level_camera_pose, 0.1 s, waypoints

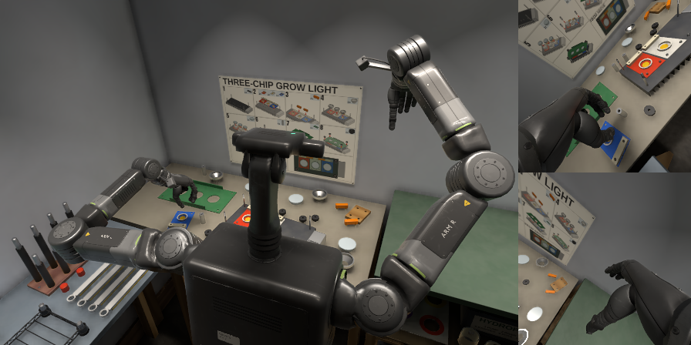R 344 430 907, 0 100 0, 39 0 92, 96, tips 15 -12 123, 21 106 124, 4 106 125, -13 107 122, -28 104 102. L -321 772 1030, 1 100 1, -68 1 -73, 27, tips 15 -26 124, 24 -68 125, 6 -68 125, -10 -40 66, -22 -39 59. Base. Camera 896, -4 54 84, 100 7 0
R586607477500600500539500592096t500500500i500500500m500500500r500500500l500500500 L420693507501600501432501427027t500500500i500500500m500500500r500500500l500500500 B500500500

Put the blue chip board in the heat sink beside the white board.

R586608477500600500539500592096 L417693507500600501439501420027 B501499500
